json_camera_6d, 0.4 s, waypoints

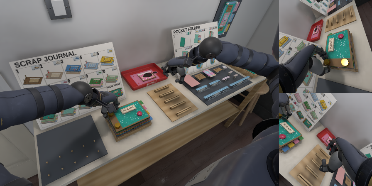R 149 -61 692, -5 72 69, -71 -51 48, 24, tips 17 20 106, 17 74 108, 7 44 74, -10 40 66, -22 39 60. L -126 86 651, -6 72 69, -50 58 -65, 32, tips 15 -23 125, 24 -70 125, 7 -70 125, -10 -40 65, -22 -39 59. Base. Camera 598, 6 -72 -69
{"right": {"position": [0.149, -0.061, 0.692], "rotation": [-0.703, 0.464, -0.539, -0.709, -0.513, 0.484], "gripper": 0.024, "thumb": [0.017, 0.020, 0.106], "index": [0.017, 0.074, 0.108], "middle": [0.007, 0.044, 0.074], "ring": [-0.010, 0.040, 0.066], "little": [-0.022, 0.039, 0.060]}, "left": {"position": [-0.126, 0.086, 0.651], "rotation": [0.864, 0.381, -0.328, -0.500, 0.577, -0.646], "gripper": 0.032, "thumb": [0.015, -0.023, 0.125], "index": [0.024, -0.070, 0.125], "middle": [0.007, -0.070, 0.125], "ring": [-0.010, -0.040, 0.065], "little": [-0.022, -0.039, 0.059]}, "base": [0.000, 0.000, 0.000]}

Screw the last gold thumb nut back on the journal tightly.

{"right": {"position": [0.149, -0.061, 0.692], "rotation": [-0.703, 0.464, -0.539, -0.709, -0.513, 0.484], "gripper": 0.024, "thumb": [0.017, 0.020, 0.106], "index": [0.017, 0.074, 0.107], "middle": [0.007, 0.044, 0.074], "ring": [-0.010, 0.040, 0.066], "little": [-0.021, 0.039, 0.060]}, "left": {"position": [-0.125, 0.086, 0.651], "rotation": [0.997, 0.071, 0.005, -0.045, 0.685, -0.727], "gripper": 0.031, "thumb": [0.015, -0.023, 0.124], "index": [0.023, -0.069, 0.125], "middle": [0.007, -0.069, 0.125], "ring": [-0.010, -0.040, 0.066], "little": [-0.021, -0.039, 0.060]}, "base": [0.000, 0.000, 0.000]}
